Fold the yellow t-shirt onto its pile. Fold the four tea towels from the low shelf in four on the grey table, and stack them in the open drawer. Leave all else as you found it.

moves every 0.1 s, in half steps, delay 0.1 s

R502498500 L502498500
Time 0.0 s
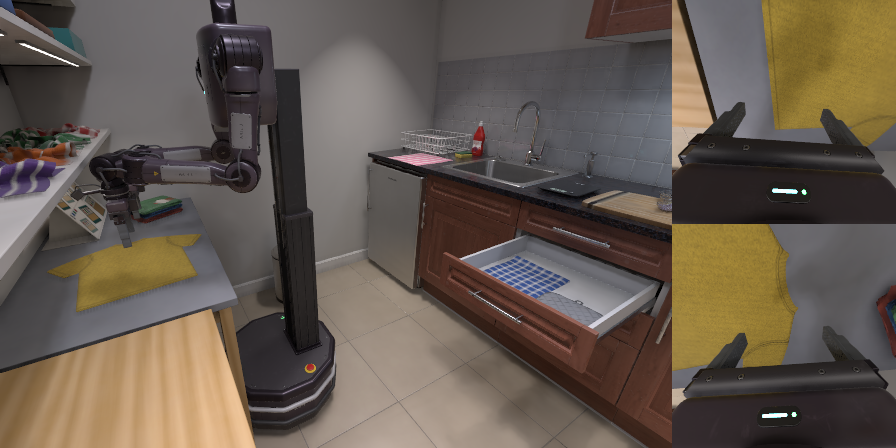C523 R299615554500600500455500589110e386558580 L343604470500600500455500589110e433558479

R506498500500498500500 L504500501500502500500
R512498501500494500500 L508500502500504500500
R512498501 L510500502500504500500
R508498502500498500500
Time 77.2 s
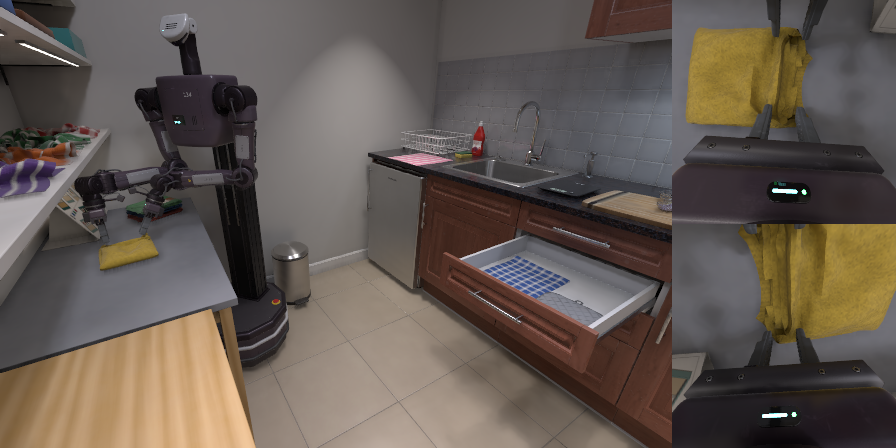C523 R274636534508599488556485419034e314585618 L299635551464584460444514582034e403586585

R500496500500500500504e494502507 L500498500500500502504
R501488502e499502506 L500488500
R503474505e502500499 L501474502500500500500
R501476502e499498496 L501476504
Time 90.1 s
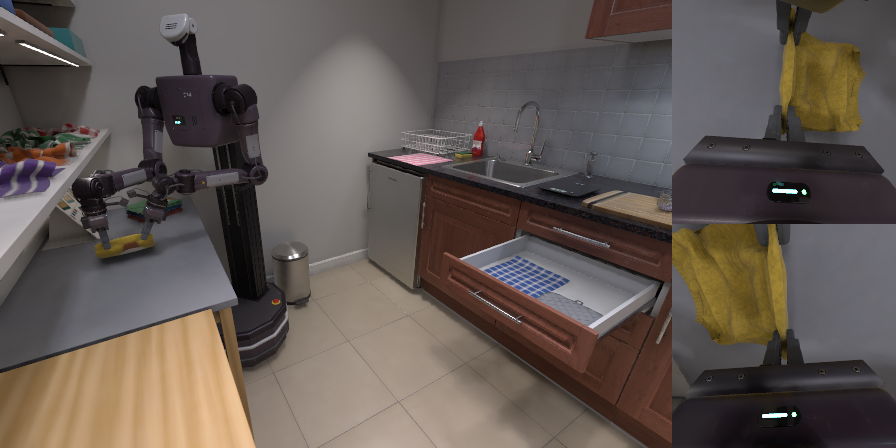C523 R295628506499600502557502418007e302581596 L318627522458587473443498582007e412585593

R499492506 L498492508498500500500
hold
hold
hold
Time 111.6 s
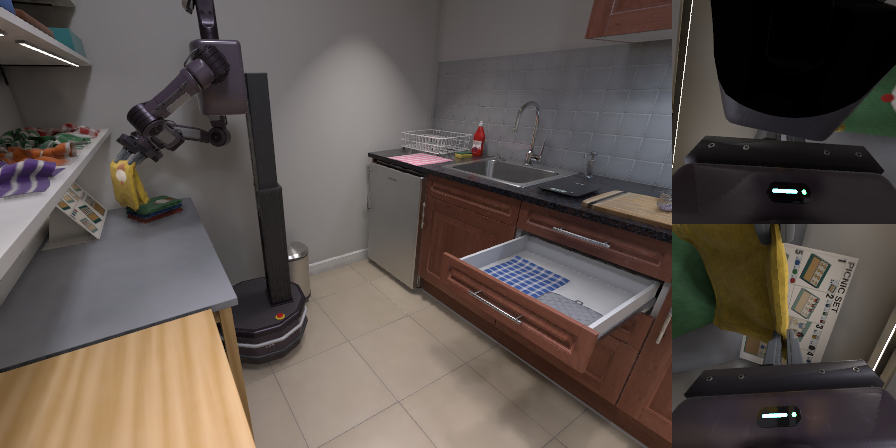C523 R246578622450566444466426442007e355556666 L270577608424558471535574557007e336525545

hold
hold
hold
hold
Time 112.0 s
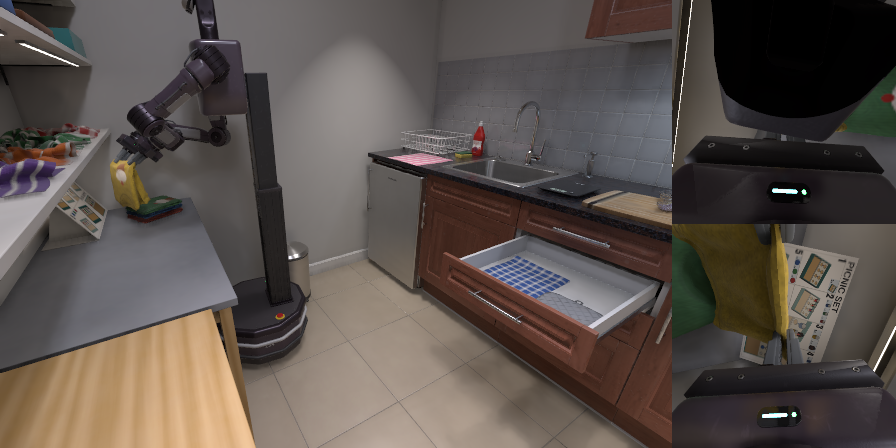C523 R246579622450566444466426442007e355556666 L269577608424558471535574557007e336525545

hold
hold
hold
hold
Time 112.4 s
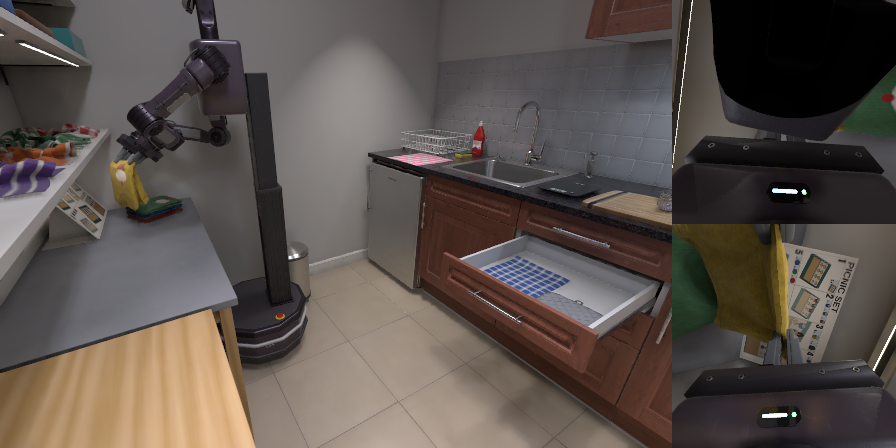C523 R246578622450566444466426442007e355556666 L270577608424558471535574557007e336525545

hold
hold
hold
hold
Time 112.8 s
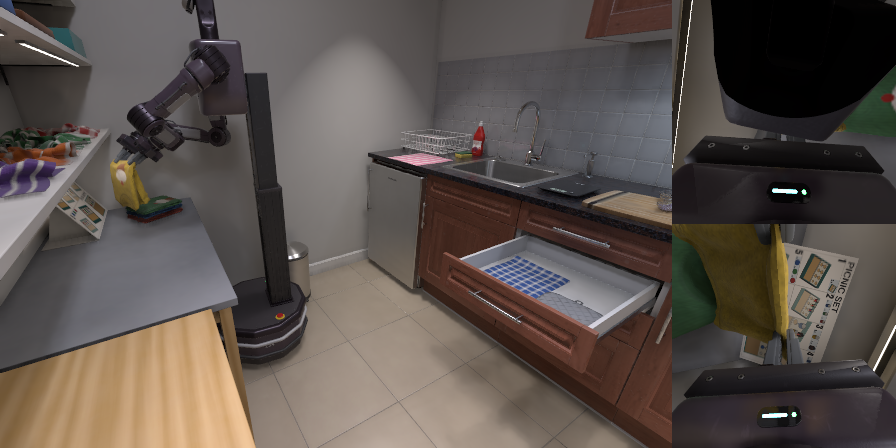C523 R246579622450566444466426442007e355556666 L270577608424558471535574557007e336525545

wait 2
R501500496 L501500494
R502504492498500501500 L501504490498500501500
R501508486495502503500 L501508486495500503500
R502512484495502503500 L502510484495502503500
R502514484495500505500 L502514484495502503500
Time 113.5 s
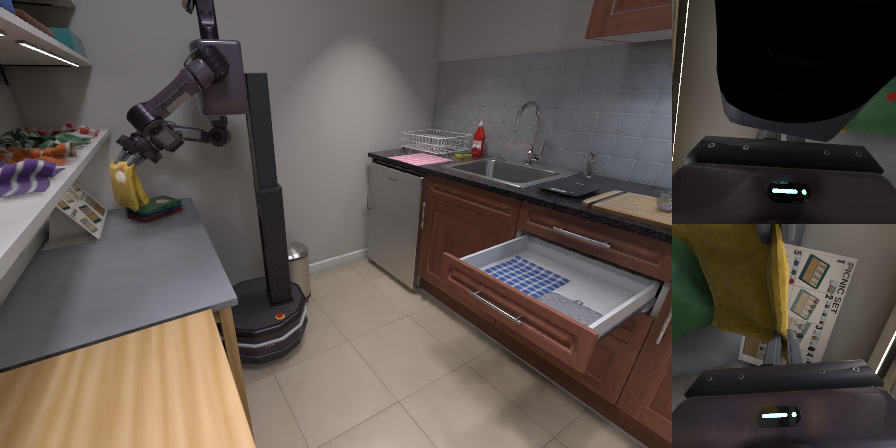C523 R245580620449565443466424444007e356556666 L269579606424557469534576556007e336524544

R501516488493502504500 L503518486495500505500
R505522495 L505524495
R507528504500500500500 L505526503
R508526510504500499500 L510526511503502497500
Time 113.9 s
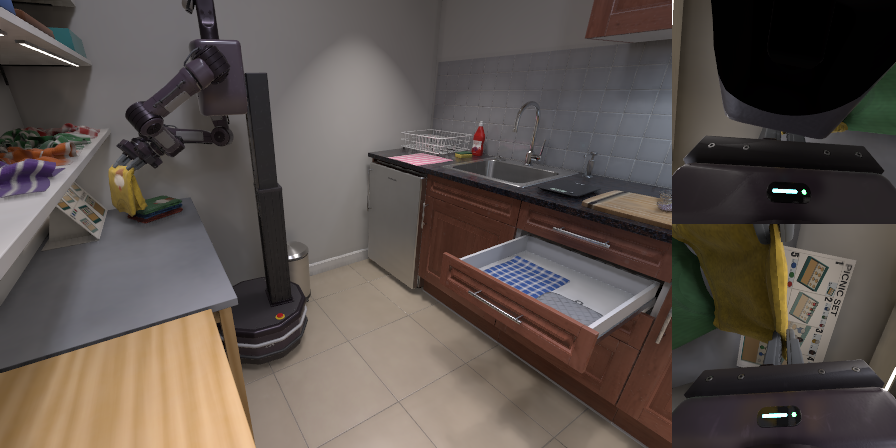C523 R246584618448562441467422447007e359555666 L269583603422554468532578553007e335524545

R511524515505500497500 L513524516505502495500
R514522518507502496500e503500503 L515522516507500496500
R517518521507502496500e505500503 L517518521507500496500
R519516523507500496500e504500507 L519516523507500496500
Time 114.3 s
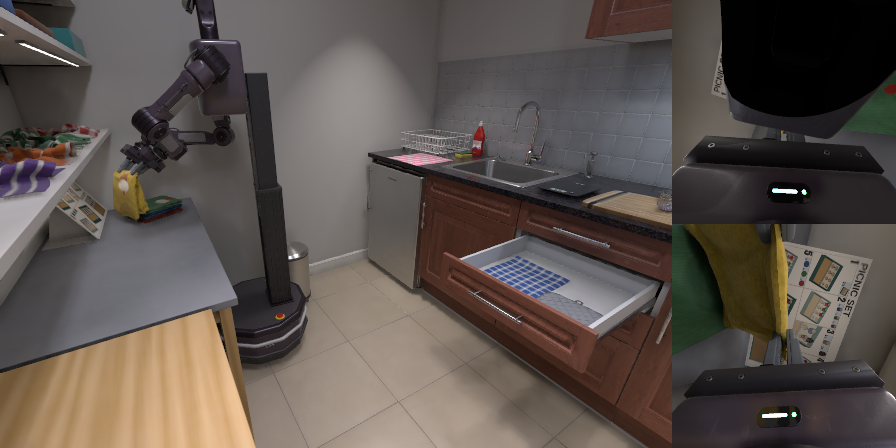C523 R247590621449565444466425444007e360555668 L271589607423557471534575556007e338529546

R518516525510500494500e502500509 L520516526510500494500
R518516525510500494500e503498511 L520516526510500494500
R518516525510500494500e503498511 L518516525510500494500
R518518525510500494500 L518518525510500494500
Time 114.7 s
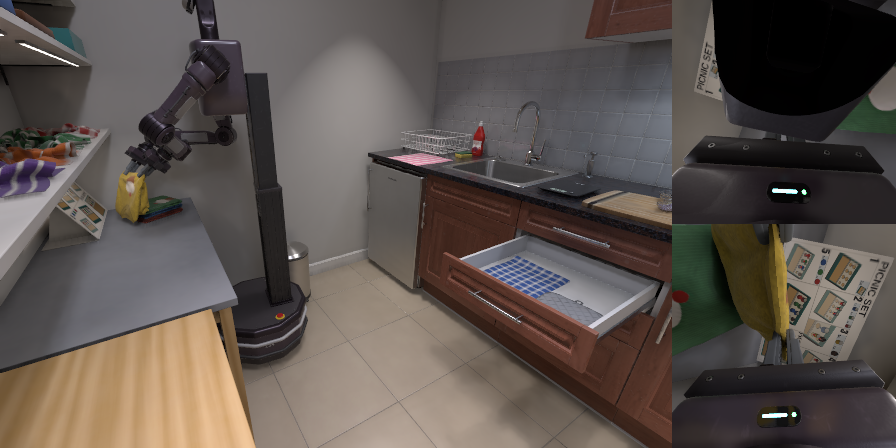C523 R251594627452571448463430439007e362555671 L275593612426562474537570561007e342533549

R517518523510500494500 L519520523508502494500
R517518523510500494500 L517518521510502494500
R517520521510500494500 L517520521510500494500
R515520520510502494500 L517520521510500494500
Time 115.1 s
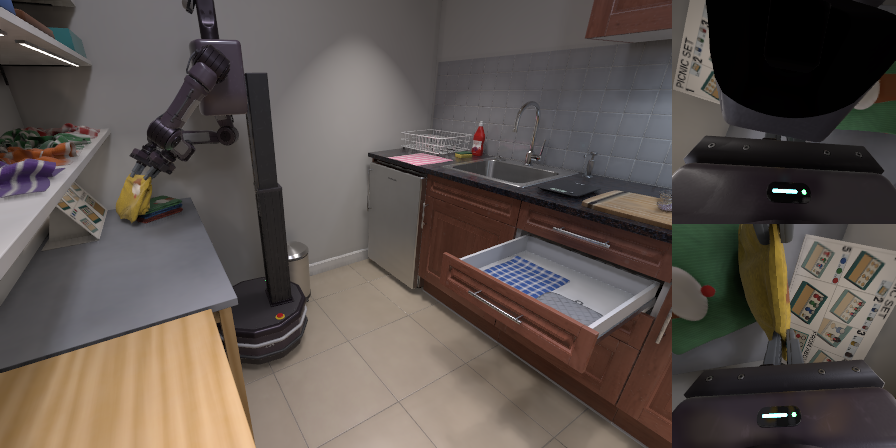C523 R254599632455576453460436434007e364555673 L278598618429567479541563566007e346538551

R515520520510502494500 L517520523510500494500
R517520521510500494500 L517520521510500494500
R517522521510500492500 L517520521510500494500
R514520518510500494500 L515518516510500494500
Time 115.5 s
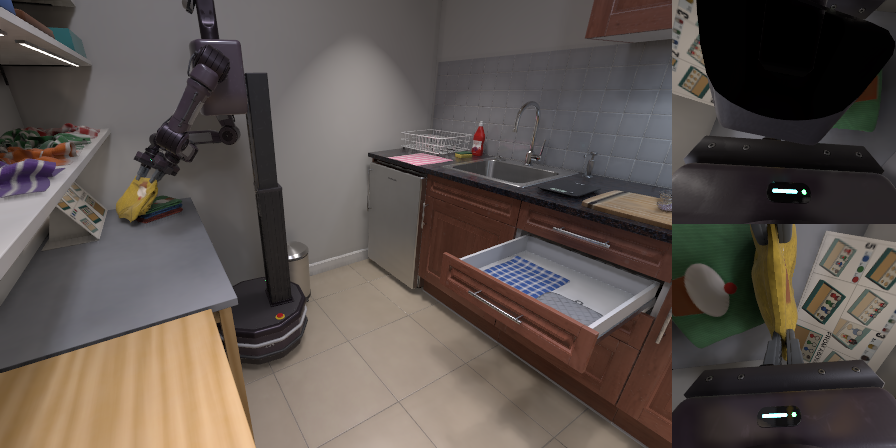C523 R257604637458581460457443430007e365555676 L281602623432571484543557570006e351542554

R511514513507500496500e500500502 L511514513507502496500
R507508506 L509508506
R504500501 L506502501502500500500
hold
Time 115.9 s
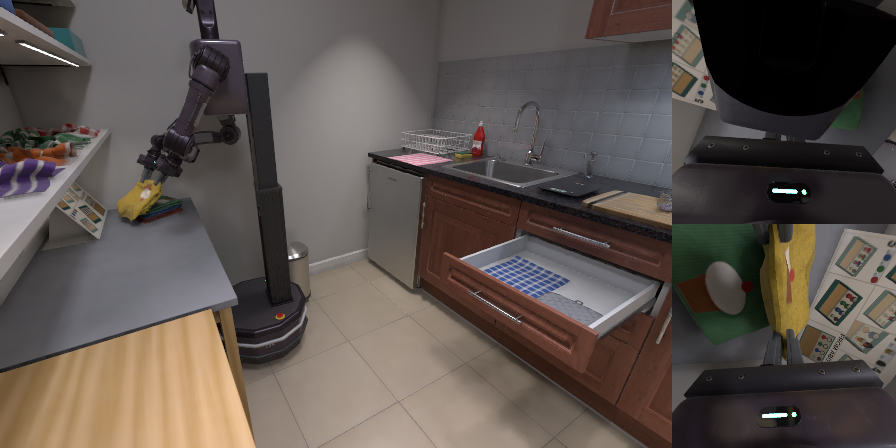C523 R259607641461585464455448427007e365554678 L283606626434574488545552573006e355545556

hold
hold
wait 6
R502500500 L504500501502500499500
R508510508505500497500 L510510511505500497500
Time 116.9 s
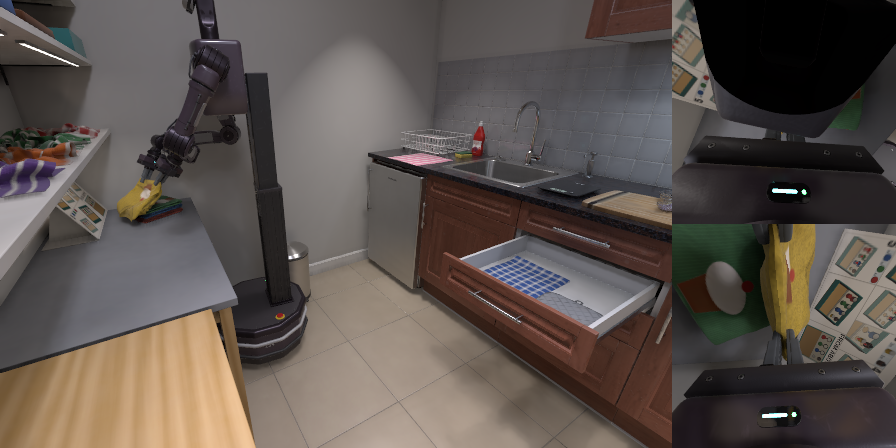C523 R259607641461585464455448427007e365554678 L283606626434574488545552573006e355545556

R514520518509500496500 L514520518507500496500
R517524523510500494500 L517522523510500494500
R517524523510500494500 L519524523510500494500
R517524521510500494500 L517524521510500494500
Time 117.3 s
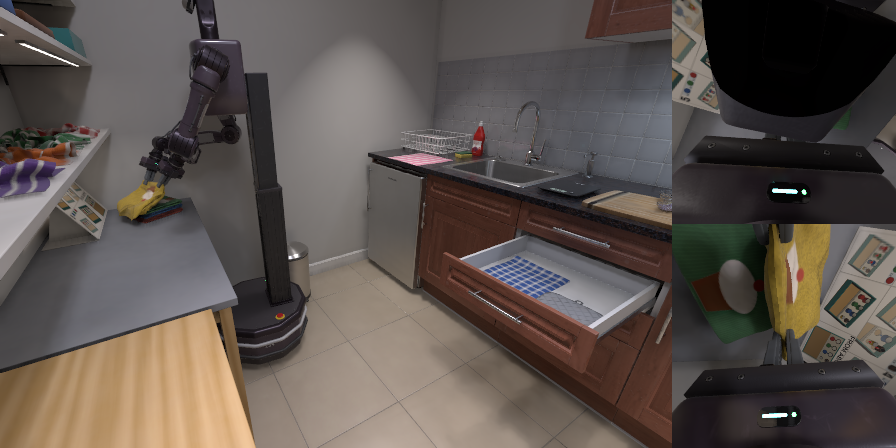C523 R261611644464588468454454424007e366554680 L285610630436577492546546576006e359548558

R517526521510500494500 L516526518510500494500
R515526522510500494500 L515526520509500496500
R515526520509500496500e501498511 L515524520509500496500
R515524520507502496500 L517524521510502494500
